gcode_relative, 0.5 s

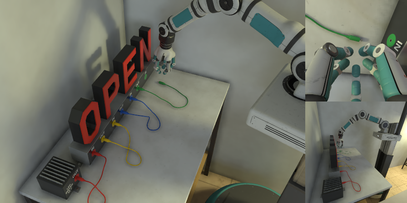R 730 -76 88, 8 1 -100, 89 -45 6, 28, tips 0 -22 147, 21 -7 147, 13 18 147, -13 18 147, -21 -7 147. Base. Camera -34 977 1117, 44 -56 -70, -78 -62 0

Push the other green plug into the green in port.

G91 G1 X-3.1 Y7.0 Z-20.1 A0.2 B0.2 C0.3 S28.1
